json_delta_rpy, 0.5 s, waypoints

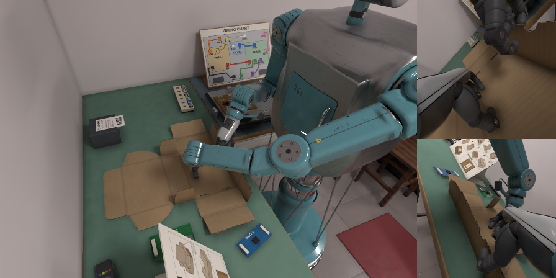R 340 -118 58, 9 6 -99, 88 47 11, 30, tips 10 16 107, 16 79 108, 6 44 74. L 465 -128 -1, 1 -1 -100, 10 99 0, 30, tips 15 -16 107, 16 -78 108, 6 -44 74. Base. Camera 661 467 728, -29 -68 -67, -92 39 1

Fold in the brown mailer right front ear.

{"right": {"position": {"x": -13.2, "y": -65.2, "z": 35.1}, "rotation": {"roll": -0.1, "pitch": -0.1, "yaw": -1.1}, "grip": 0.31, "thumb": {"thumb_x": 5.0, "thumb_y": -0.2, "thumb_z": 0.9}, "index": {"index_x": -0.3, "index_y": -0.2, "index_z": -0.1}, "middle": {"middle_x": 0.0, "middle_y": 0.0, "middle_z": 0.1}}, "left": {"position": {"x": -4.4, "y": 3.0, "z": -13.0}, "rotation": {"roll": 0.1, "pitch": 0.6, "yaw": 0.4}, "grip": 0.37, "thumb": {"thumb_x": 6.1, "thumb_y": 3.9, "thumb_z": 0.9}, "index": {"index_x": -0.6, "index_y": -2.1, "index_z": 1.0}, "middle": {"middle_x": 0.0, "middle_y": 0.0, "middle_z": 0.1}}, "base": {"forward": 0.1, "left": 0.1, "turn_left": 0.0}}
